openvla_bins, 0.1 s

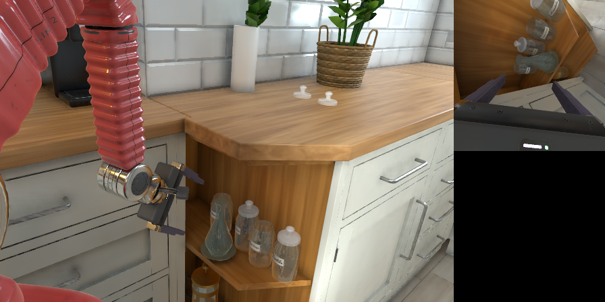R -99 142 887, 34 33 88, -34 92 -22, 128. Camera 658, 5 -92 -38

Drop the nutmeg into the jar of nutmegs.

done
